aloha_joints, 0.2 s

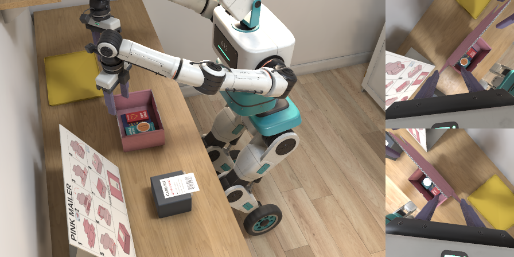R joints 117 17 -94 53 -65 102 7, 558 -113 250, 1 15 -99, 55 -83 -12, 70. L joints 114 10 -90 35 -71 109 -17, 584 126 253, -2 -14 -99, -73 -67 11, 70. Torso joints 267. Base. Camera 747 1175 1199, -26 -65 -72, -93 37 1
[1.985, 0.166, -1.566, 0.603, -1.244, 1.895, -0.296, 0.55, 2.037, 0.292, -1.643, 0.924, -1.134, 1.785, 0.119, 0.55, 0.267, 0.000, 0.000, 0.000]

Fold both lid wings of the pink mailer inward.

[1.946, 0.183, -1.570, 0.662, -1.255, 1.841, -0.251, 0.55, 2.003, 0.295, -1.656, 0.925, -1.158, 1.757, 0.088, 0.55, 0.267, 0.000, 0.000, 0.000]
